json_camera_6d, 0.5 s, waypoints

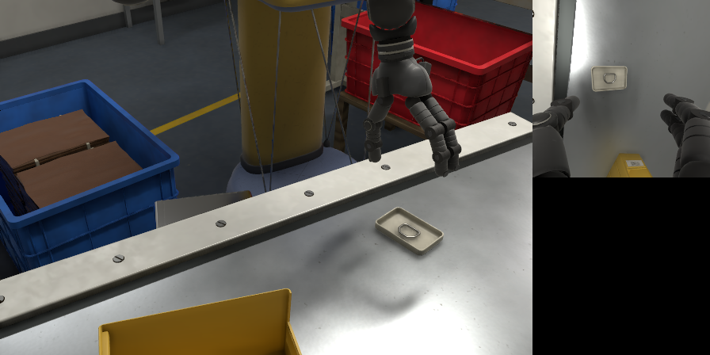R 255 -37 982, 19 94 30, 59 14 -80, 139, tips 0 -81 176, 15 80 178, -15 80 178. Camera 711, 0 -82 -58
{"arm": {"position": [0.255, -0.037, 0.982], "rotation": [0.786, -0.326, 0.525, 0.589, 0.135, -0.797], "gripper": 0.139, "thumb": [0.000, -0.081, 0.176], "index": [0.015, 0.080, 0.178], "middle": [-0.015, 0.080, 0.178]}}

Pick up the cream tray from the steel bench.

{"arm": {"position": [0.280, 0.068, 1.045], "rotation": [0.760, -0.374, 0.531, 0.650, 0.434, -0.624], "gripper": 0.139, "thumb": [0.000, -0.081, 0.176], "index": [0.015, 0.080, 0.178], "middle": [-0.015, 0.080, 0.178]}}
